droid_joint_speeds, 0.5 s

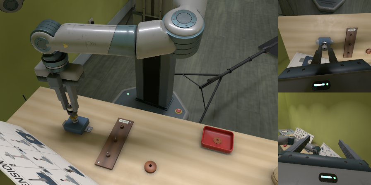R joints 49 35 4 144 -107 81 24, 520 -172 1388, 69 72 -7, 72 -69 0, 128. L joints 72 15 -83 86 72 -91 84, 627 15 909, 0 0 -100, -26 97 0, 23. Torso joints 785. Camera 989 467 1463, -64 -34 -69, -45 89 -2

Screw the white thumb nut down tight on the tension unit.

[0.01, 0.00, 0.00, 0.00, 0.00, 0.00, 0.00, 0.00, 0.11, 0.01, -0.17, 0.00, 0.12, 0.12, -2.02, 1.00, -0.002]
